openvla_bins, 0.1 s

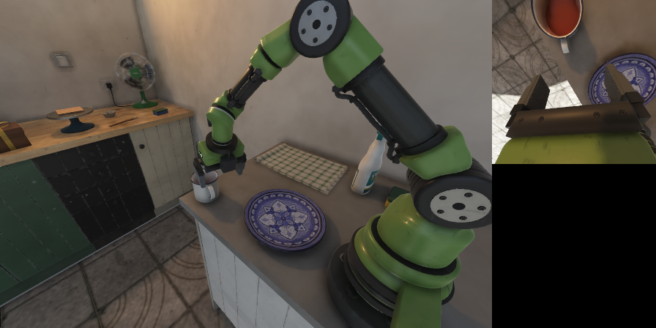R -68 24 490, -13 68 72, 86 -28 42, 94. Camera 429, 0 -85 -53

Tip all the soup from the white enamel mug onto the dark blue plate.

126 133 133 129 128 129 255
